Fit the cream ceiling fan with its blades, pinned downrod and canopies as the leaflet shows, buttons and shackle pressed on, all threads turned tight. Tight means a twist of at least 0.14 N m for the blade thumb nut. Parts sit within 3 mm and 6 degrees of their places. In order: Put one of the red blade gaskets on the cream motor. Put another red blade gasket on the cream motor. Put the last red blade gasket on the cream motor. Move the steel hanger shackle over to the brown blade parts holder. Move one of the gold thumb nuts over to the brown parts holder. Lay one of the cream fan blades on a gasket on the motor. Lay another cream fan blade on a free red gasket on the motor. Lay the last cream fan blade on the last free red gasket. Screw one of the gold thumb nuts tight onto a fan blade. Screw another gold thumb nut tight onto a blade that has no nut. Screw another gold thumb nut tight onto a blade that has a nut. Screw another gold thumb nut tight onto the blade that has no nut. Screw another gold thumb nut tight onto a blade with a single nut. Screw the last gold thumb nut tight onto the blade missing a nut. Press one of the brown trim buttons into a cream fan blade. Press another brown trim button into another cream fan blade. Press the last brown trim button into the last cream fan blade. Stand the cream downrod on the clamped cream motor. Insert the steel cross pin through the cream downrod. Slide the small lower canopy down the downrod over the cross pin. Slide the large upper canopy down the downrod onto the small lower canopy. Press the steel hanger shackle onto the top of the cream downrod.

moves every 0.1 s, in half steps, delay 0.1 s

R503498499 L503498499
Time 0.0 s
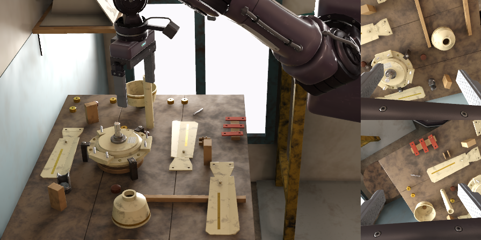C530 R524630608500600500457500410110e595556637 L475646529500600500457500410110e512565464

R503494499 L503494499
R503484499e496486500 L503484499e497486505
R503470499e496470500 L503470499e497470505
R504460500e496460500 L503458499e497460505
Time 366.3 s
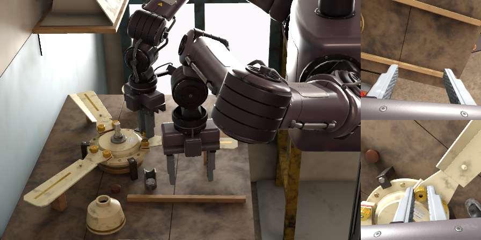C530 R475697569500600500555500417018e516603626 L502681496500600501599500512068e525598427

R502498501500604500500e495518504
R502498501500588500500
R502498501500564500500
R502498501500534500500
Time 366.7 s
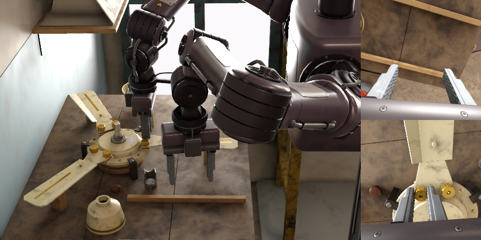C530 R475697569500600500493500400018e515606627 L502681496500600501599500512068e525598427

R502498501500512500500
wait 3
R502496501
R502494501
R502492501
R502488501
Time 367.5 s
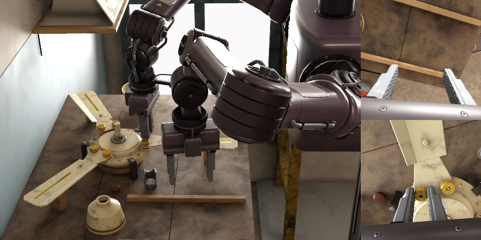C530 R475697569500600500477500403018e515607628 L502681496500600501599500512068e525598427

R502498501
hold
hold
hold
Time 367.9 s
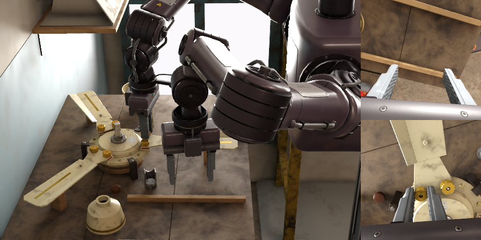C530 R475697569500600500477500403018e515607628 L503681496500600501599500512068e525598427

hold
hold
R502498501500500500510
R502498501500500500509
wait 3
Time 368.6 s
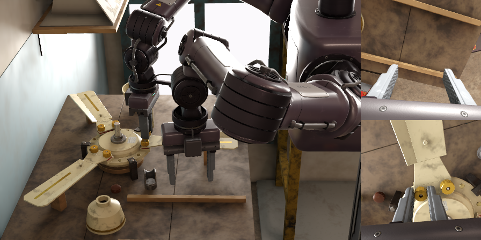C530 R475697569500600500477500403019e515607628 L502681496500600501599500512068e525598427

hold
R503500499500494500500
R503500499500474500500e501478489
R502498501500450500500
